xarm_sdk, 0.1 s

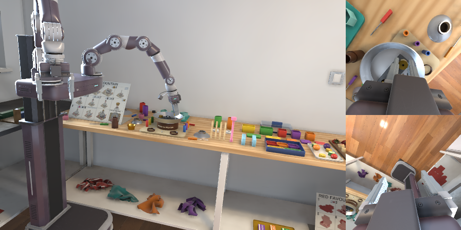R 277 -408 1136, 0 0 -100, -71 -70 0, 94. L 533 414 917, 21 13 -97, 50 -87 -1, 26. Base. Camera 922 -1208 1337, -24 94 -25, 96 26 6
right.set_servo_cartesian([277.0, -408.0, 1136.1, -179.9, 0.2, -45.6])
right.set_gripper_position(850)
left.set_servo_cartesian([532.5, 413.8, 917.3, -179.4, -14.6, 29.8])
left.set_gripper_position(236)
base.move(0.0, 0.0, 0.0)

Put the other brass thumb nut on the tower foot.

right.set_servo_cartesian([277.0, -408.3, 1136.0, -179.8, 0.2, -45.6])
left.set_servo_cartesian([531.4, 411.9, 915.3, -179.4, -14.6, 29.8])
left.set_gripper_position(182)
base.move(0.0, 0.1, 0.0)
